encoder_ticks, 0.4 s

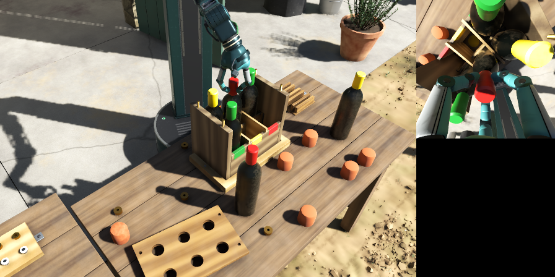R joints 7 45 59 29 -78 133, 659 -23 289, -1 -1 -100, -76 -65 1, 26, tips 0 -21 151, 18 10 151, -19 11 151. Torso joints 788. Base. Camera 1570 -365 1037, -67 19 -72, 27 96 0
2131,2565,2724,2376,1164,3557,26,0,-21,151,18,10,151,-19,11,151,788,0,0,2048

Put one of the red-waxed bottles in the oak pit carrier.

2129,2557,2747,2373,1154,3566,11,0,-4,143,-10,-7,130,9,-8,130,789,0,0,2048
